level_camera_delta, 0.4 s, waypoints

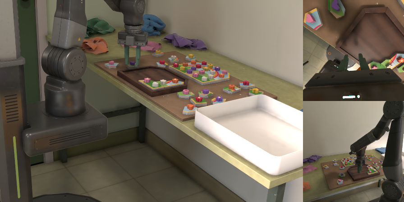R -53 545 1729, 1 100 -1, 97 -1 -23, 32. Base. Camera 632, 2 38 92, 100 -4 0

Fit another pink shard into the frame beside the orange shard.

R410513639500475501500 B500500500
